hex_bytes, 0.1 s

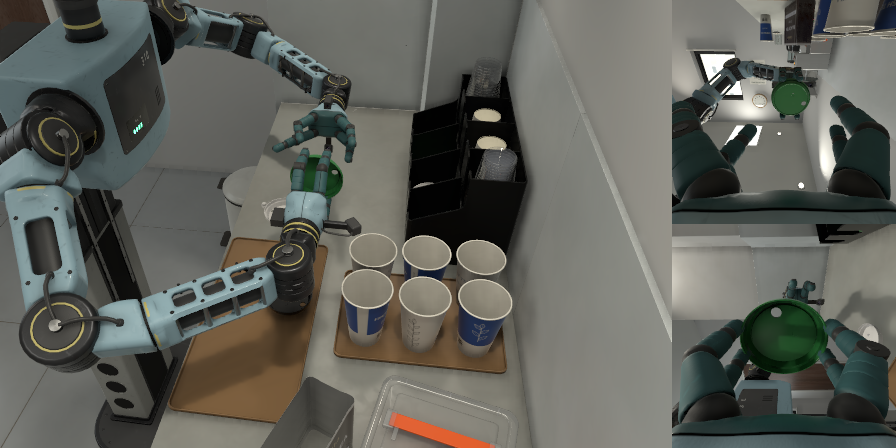R -35 590 773, 14 0 99, 0 100 0, 82, tips 19 -49 132, 19 49 131, -19 48 132, -19 -48 132. L -31 628 926, -13 0 -99, 99 0 -13, 112, tips 19 56 131, 19 -92 115, -19 -40 131, -19 63 131. Base. Camera 855, 0 67 74, 100 0 0

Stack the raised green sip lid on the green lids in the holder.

8008008008008008006708008008008008008008008008008008008007FC80980D800800800000800800800800800800800800800800800800800800800
